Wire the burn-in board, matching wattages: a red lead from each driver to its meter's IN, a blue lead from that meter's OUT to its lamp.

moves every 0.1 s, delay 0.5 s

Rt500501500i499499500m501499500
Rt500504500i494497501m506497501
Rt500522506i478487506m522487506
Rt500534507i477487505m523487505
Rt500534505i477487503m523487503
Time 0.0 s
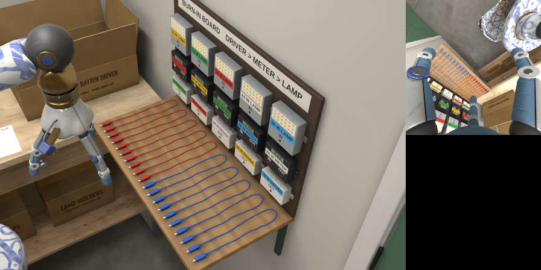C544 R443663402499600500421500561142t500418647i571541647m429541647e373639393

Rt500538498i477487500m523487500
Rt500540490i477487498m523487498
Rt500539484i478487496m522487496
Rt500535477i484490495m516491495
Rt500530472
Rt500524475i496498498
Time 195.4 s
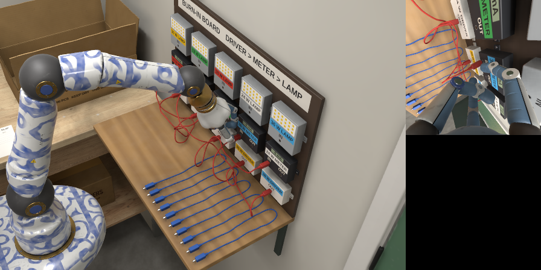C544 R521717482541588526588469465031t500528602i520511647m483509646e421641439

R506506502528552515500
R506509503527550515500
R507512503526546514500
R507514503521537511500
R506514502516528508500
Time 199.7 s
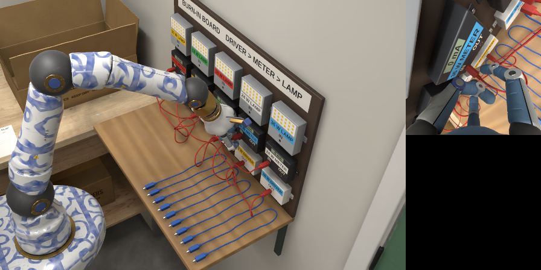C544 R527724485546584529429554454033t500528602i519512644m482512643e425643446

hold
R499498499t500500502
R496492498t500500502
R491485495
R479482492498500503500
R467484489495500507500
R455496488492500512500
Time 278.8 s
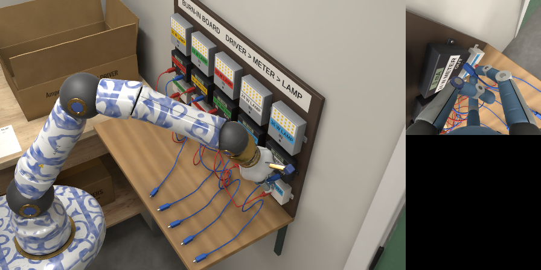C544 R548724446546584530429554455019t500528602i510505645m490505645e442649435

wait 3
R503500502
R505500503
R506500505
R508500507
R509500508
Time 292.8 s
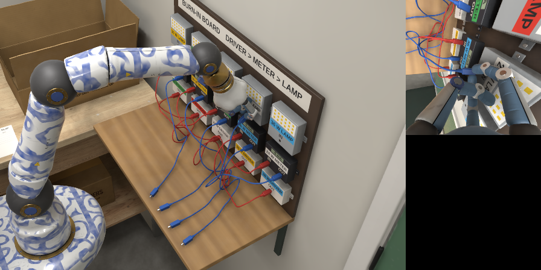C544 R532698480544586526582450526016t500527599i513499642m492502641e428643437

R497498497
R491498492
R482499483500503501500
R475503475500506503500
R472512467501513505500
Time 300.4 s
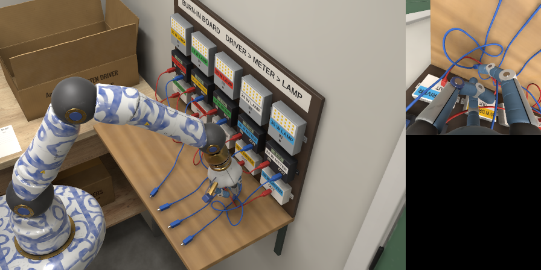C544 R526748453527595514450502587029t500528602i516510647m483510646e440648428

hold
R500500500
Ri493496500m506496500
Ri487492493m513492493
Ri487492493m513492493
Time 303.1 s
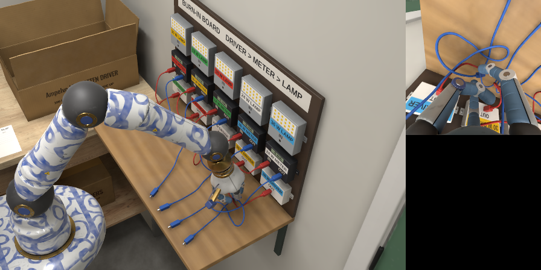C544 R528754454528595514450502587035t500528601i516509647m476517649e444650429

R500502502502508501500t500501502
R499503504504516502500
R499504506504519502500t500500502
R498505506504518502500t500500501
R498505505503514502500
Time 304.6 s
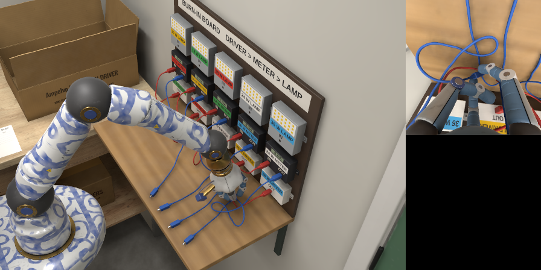C544 R527757457527595512481493598029t500528602i517509647m483510647e445651433

Rt500500498
hold
hold
hold
R499495499
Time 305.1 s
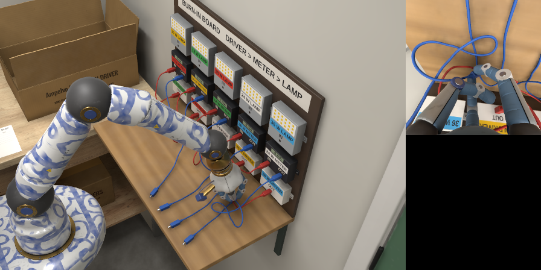C544 R527757457527595512481493598019t500528602i512502644m489502644e445651433

R498490498
R496485496
R496481494
R495476491
R494475489
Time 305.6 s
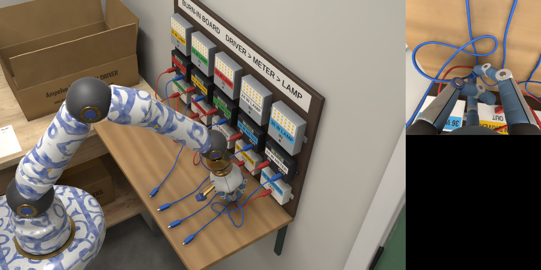C544 R527757457527595512481493598019t500528600i512502644m489503644e445651433

R495483492
hold
hold
hold
R498494495500499501500
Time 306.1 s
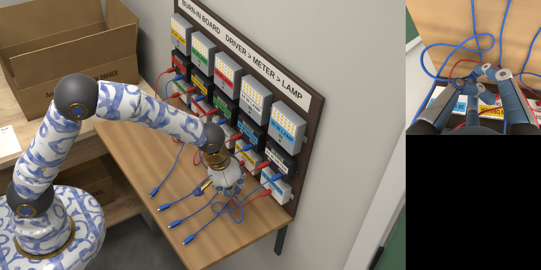C544 R526749454528595512481493598019t500528600i512502644m489503644e440647432

R496488488500497503500
R495483476499491507500
R495481465500484512500
R498486452501475518500
R501495443504468522500
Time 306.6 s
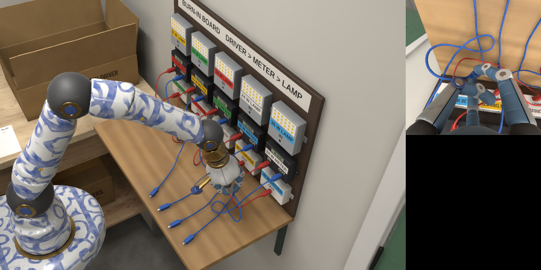C544 R524745452527595512481493598019t500528600i512502644m489503644e437646431

R501511442507465524500
R498527448510466524500
R491541462513467523500
R485548478515470520500
R482543492514477516500
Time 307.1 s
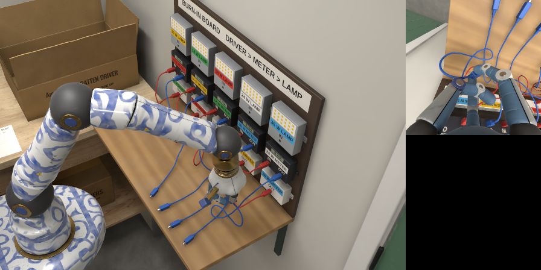C544 R522737435504599517456487589019t500528600i512502644m490503644e440648424

R483533501511484512500
R487521504506491507500
R491512504
hold
hold
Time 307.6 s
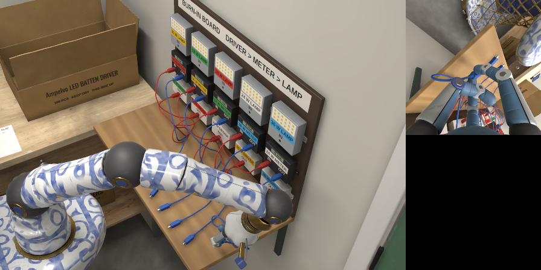C544 R517753416455586525428449547019t500528600i512502644m490503644e466673409

hold
Rt500499499i503503499m496503499
Ri506504499m494504499
Rt500499500i506504499m494503499
Rt500500501i506503499m494503499
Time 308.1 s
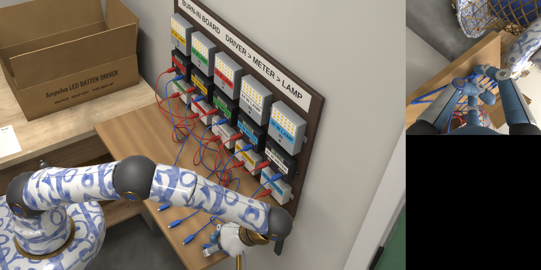C544 R512761417445580526428440534019t500528600i512502644m490503644e470681407

Rt500501502i504503501m495503501
Rt500501502i501502502m499502502
Ri498502503m502501503
Rt500500501
Rm502500502
Ri498500500
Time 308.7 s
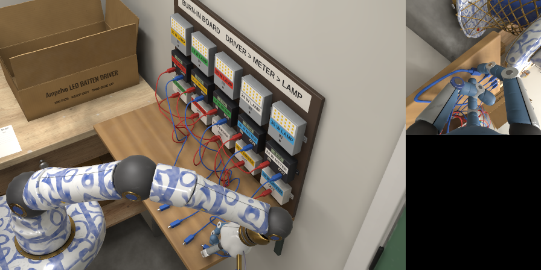C544 R512761417445580525428440535029t500528600i519507643m483507642e470681407

Ri499500501
hold
R500500500500500499500
R500499499498502495500
R500498497496503492500
R499497497495504490500
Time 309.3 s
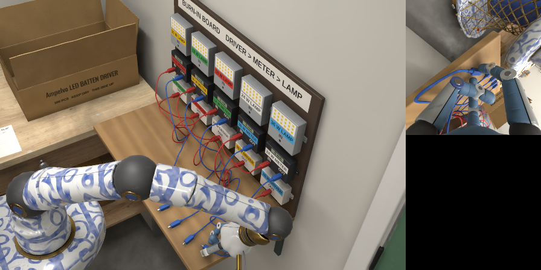C544 R512761417445580525428440535029t500528602i518509646m483509646e470681407

R500498497495504490500
R500499498497503493500
hold
hold
hold
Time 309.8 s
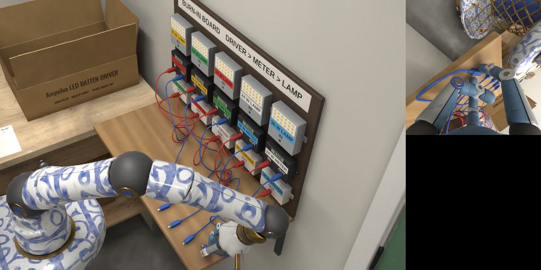C544 R512760417451584524425445538029t500528602i517509647m484509647e468677407

Ri493497500m506497500
Ri486493493m513493493
Ri486493493m513493493
Ri487493492m513493492
Ri485496492m514496492
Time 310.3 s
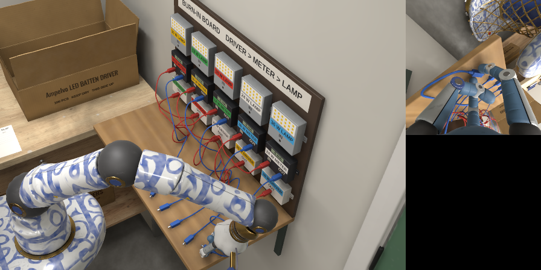C544 R512760416460589523422454543028t500528602i517509647m484509647e463670407

Ri485498492m515498492
hold
Ri485499493
Rt500499497
hold
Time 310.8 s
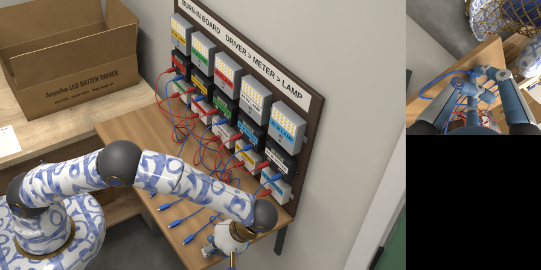C544 R512760416460589523422454543019t500528603i512502644m489503644e463670407

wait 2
R500493500499501500500
R500485501498504499500
R499472503496510498500
R498461505495517497500
R499450511493526495500
R499443517492533494500
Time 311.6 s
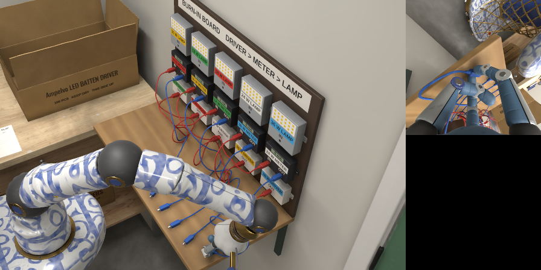C544 R512760416460589523422454543018t500527600i511502644m489502644e463670407

R500441524493536494500
R500444529495537494500
R501447535497538494500
R502450540499538495500
R503455544502538495500
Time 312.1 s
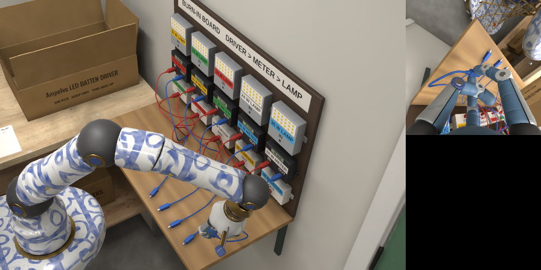C544 R512745418470593524433462564018t500527600i511502644m489502644e454660411

R505459547504538494500
R505463550506538494500
R507467552508538495500
R511475554511537495500
R514482553512536495500
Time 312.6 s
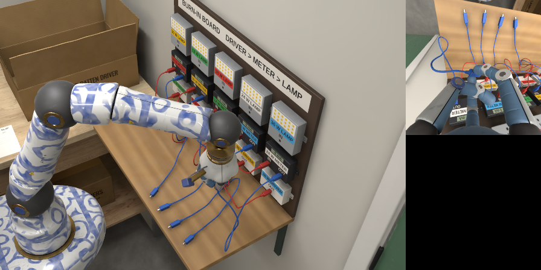C544 R513714437501597526492475596018t500527600i511502644m489502644e434645422

R515492545513532495500
R516500534512527495500
R513505521509520496500
R509506511507513498500
R505504504
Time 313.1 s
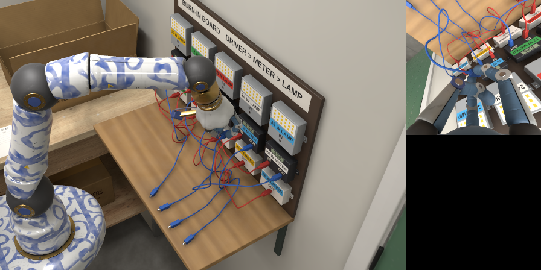C544 R518697463528592528550461578018t500527600i511502644m489502644e421640429

R502502501501502499500
R500501500500500499500
hold
hold
hold
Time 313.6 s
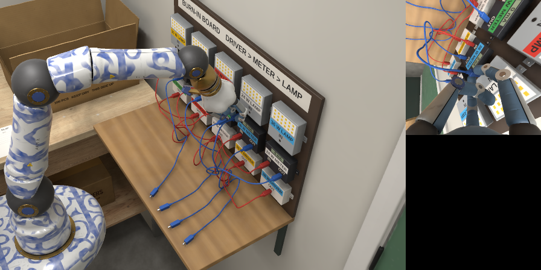C544 R525698476543586528572448547018t500527600i511502644m489502644e420640432

hold
hold
hold
hold
hold
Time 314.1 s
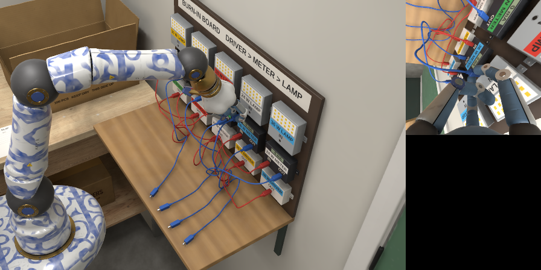C544 R525698477544585528571447546018t500527600i511502644m489502644e420640432

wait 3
R506499503500498501500
R511499506499497501500
R513500507
R510500506499499499500
R506501505494500496500
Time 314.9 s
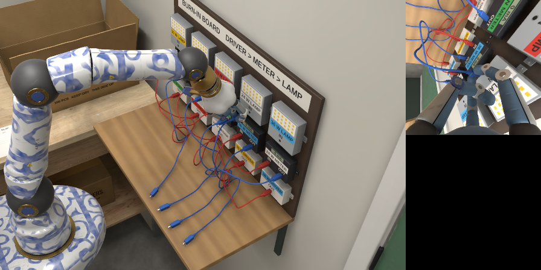C544 R525698477544585528571447546018t500527600i511502644m489502644e420640432

R506501506490500493500
R506501505497500498500
R506501502508500505500
R506501499515500509500
R505501500515500509500
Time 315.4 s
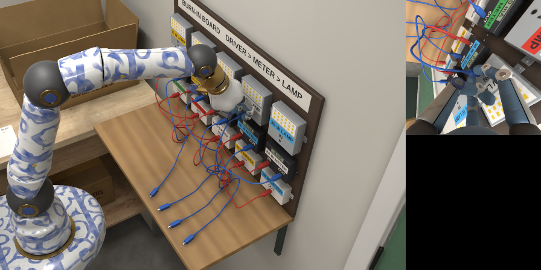C544 R529698479543586528570449549018t500527600i511502644m489502643e426641434

R503501502504500502500
R502501503493500495500
R501501504492500494500
R502501502
hold
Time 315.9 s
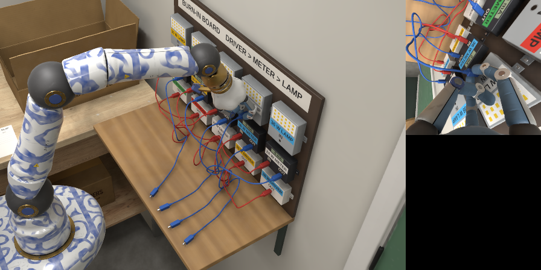C544 R531698480541586531571449548017t500527600i512498643m489499642e428642434

hold
Ri504503499m495504500
Ri506503499m494504499
Rt500501501i506504499m494504499
Rt500501502i506504499m493504500
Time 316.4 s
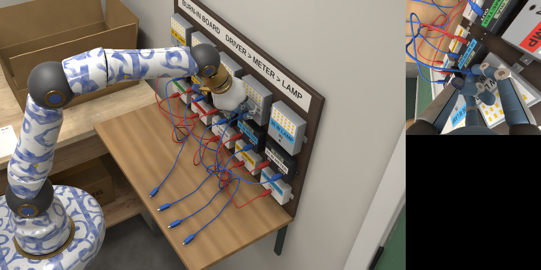C544 R531698480543586529570448549017t500527600i511498643m489499642e428642434

Ri504507503m495506504
Ri500506504m500505504
Rt500499498i497504503m504503503
Ri498502502m505502502
Rm507503501
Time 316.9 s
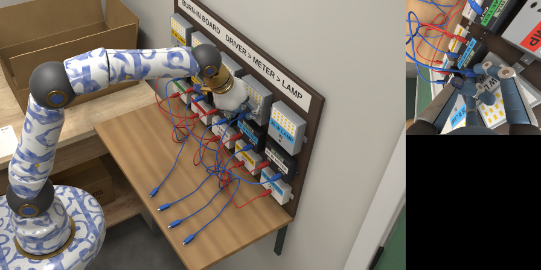C544 R532698480543586529570448549024t500528600i516501642m484502641e428642434

Rm507504501
Rm504505502
Rm499505502
R500499501500500501500t500501501m494505502
R497495499499504504500t500501502m491504501
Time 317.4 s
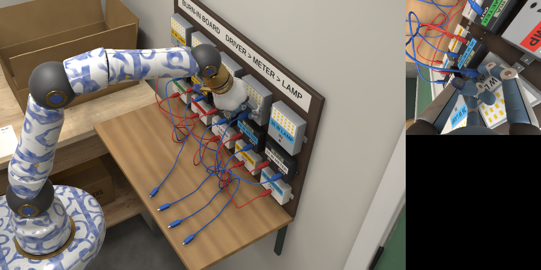C544 R531698480543585529570448548027t500528600i517508645m483507645e428642434

R493490496499510508500t500501502m491502499
R491487495506521510500t500500502m492500499
R490486495514532510500t500500501m500498499
R489487495520543511500m504499500
R488490494523550513500i499501500
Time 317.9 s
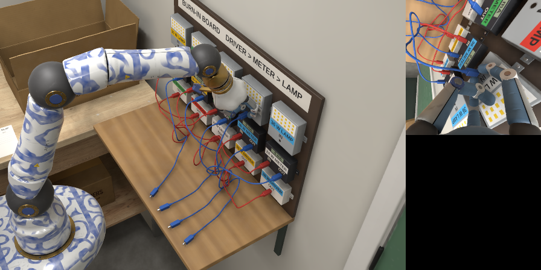C544 R531698480542586529571448548026t500527600i517509646m487509647e428642434

R489493495525553514500
R492497496526553514500i499501501m502499500
R495498498527553514500
R498499499527553514500
R501499500528553515500
